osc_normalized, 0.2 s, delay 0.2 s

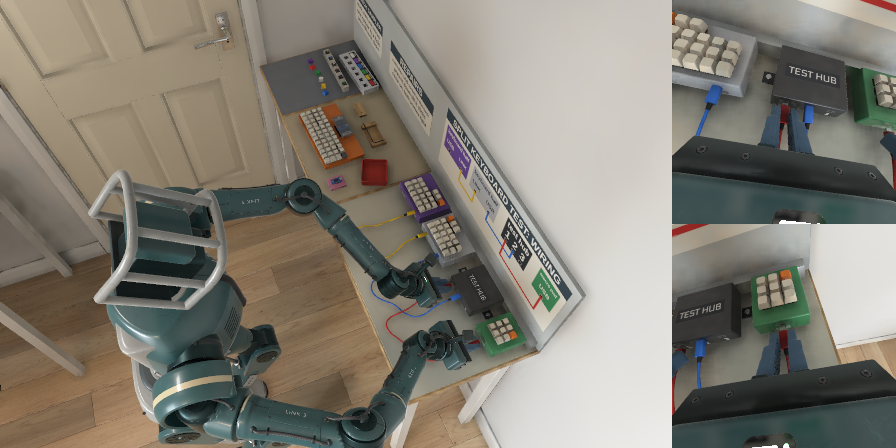R 680 -186 34, 77 6 -64, 7 -100 0, 12. L 673 -17 35, 76 6 -65, 8 -100 0, 12. Base. Camera 252 -580 1406, 12 52 -85, 96 -28 -3

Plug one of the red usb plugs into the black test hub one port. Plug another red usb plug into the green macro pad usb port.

[0.000, 0.000, 0.000, 0.000, 0.000, 0.000, 0.99, 0.032, 0.013, 0.006, 0.000, -0.020, -0.002, 0.99, 0.000, 0.000, 0.000]
